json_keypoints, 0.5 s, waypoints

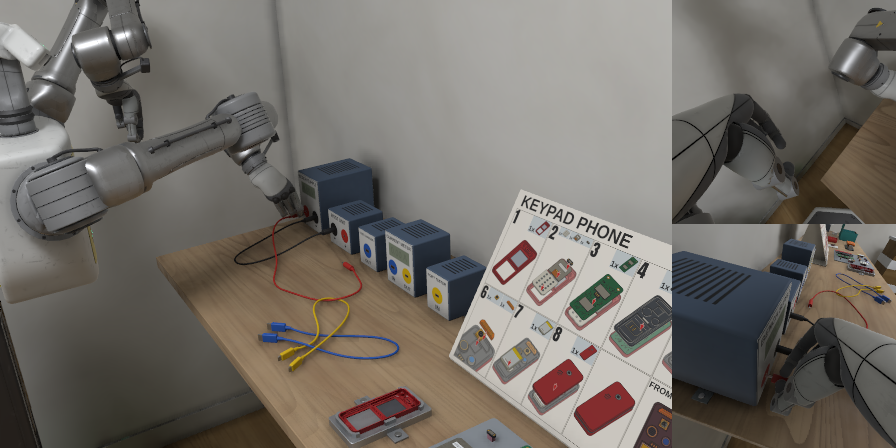R 628 110 39, 41 4 -91, -2 -100 -5, 0, tips 18 40 123, 19 61 123, 7 49 67, -11 47 60. L 287 131 292, 5 -7 -100, -35 -93 4, 10, tips 17 -32 122, 18 -69 123, 7 -47 80, -11 -43 71. Base. Camera 4 -1395 670, 40 83 -38, 88 -46 -8
{"right": {"points": [579.7, 105.2, 148.3, 628.7, 119.7, 39.2, 628.3, 99.7, 38.3], "thumb": [17.9, 39.7, 122.5], "index": [19.0, 60.6, 122.9], "middle": [7.1, 48.7, 67.5], "ring": [-10.7, 46.8, 60.2]}, "left": {"points": [280.3, 139.0, 411.4, 281.4, 116.8, 292.5, 292.0, 144.9, 291.2], "thumb": [16.6, -32.0, 122.5], "index": [18.1, -69.1, 123.4], "middle": [7.1, -47.4, 80.2], "ring": [-11.0, -43.5, 71.0]}, "base": [0.0, 0.0, 0.000]}

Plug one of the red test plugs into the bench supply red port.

{"right": {"points": [593.8, 102.9, 148.3, 642.9, 117.4, 39.3, 642.5, 97.5, 38.3], "thumb": [22.9, 72.9, 103.2], "index": [26.1, 30.8, 99.0], "middle": [7.1, 48.7, 67.6]}, "left": {"points": [280.9, 138.7, 411.4, 281.9, 116.8, 292.4, 292.4, 144.7, 291.1], "thumb": [16.7, -31.5, 122.5], "index": [18.1, -68.9, 123.3], "middle": [7.0, -47.5, 80.3], "ring": [-11.0, -43.5, 71.1]}, "base": [0.1, 0.1, 0.000]}
